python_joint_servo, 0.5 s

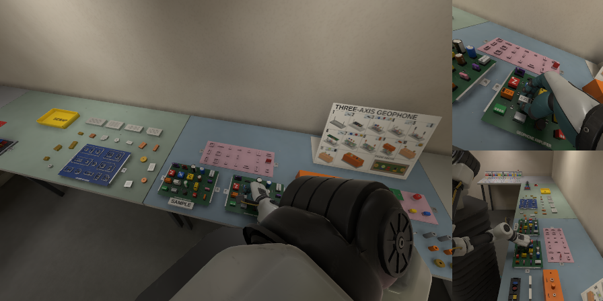R joints -47 13 120 -31 -41 91, 221 -316 37, 33 17 -93, 58 -81 6, 6, tips 17 33 124, 27 54 125, 9 55 124, -10 44 56, -22 42 51. Torso joints 445. Base. Head -41 52. Camera 42 -51 737, 47 -41 -78, -66 -75 0
arm.servo_j([-0.823, 0.219, 2.086, -0.545, -0.710, 1.595])
arm.gripper.move(0.006)
arm.move_thumb(0.017, 0.033, 0.124)
arm.move_index(0.027, 0.054, 0.125)
arm.move_middle(0.009, 0.055, 0.124)
arm.move_ring(-0.010, 0.044, 0.056)
arm.move_little(-0.022, 0.042, 0.051)
torso.move(0.445)
base.move(0.000, 0.000, 0.000)
head.move(-0.720, 0.900)

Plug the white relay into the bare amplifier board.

arm.servo_j([-0.760, 0.156, 2.078, -0.512, -0.814, 1.434])
arm.gripper.move(0.000)
arm.move_thumb(0.018, 0.069, 0.107)
arm.move_index(0.020, 0.038, 0.117)
arm.move_middle(0.005, 0.039, 0.116)
